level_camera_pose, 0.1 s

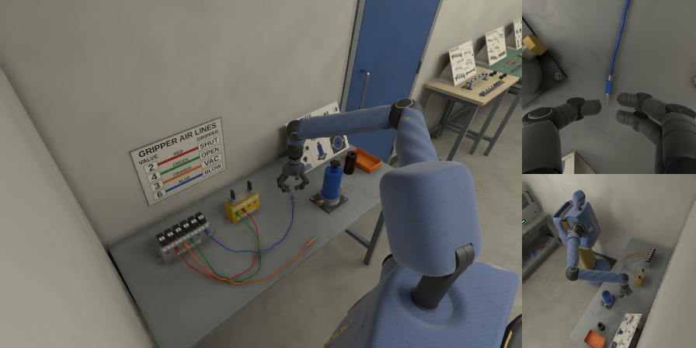R 146 1048 1128, 0 100 0, -100 0 -7, 22, tips 0 -23 159, 15 21 160, -15 22 160. Base. Camera 1098, -1 64 77, 100 1 0
R537762532500600500400500493022t500500500i500500500m500500500 B500500500

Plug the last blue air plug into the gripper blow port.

R537763531500600500400500494021t500501499i500499500m500499500
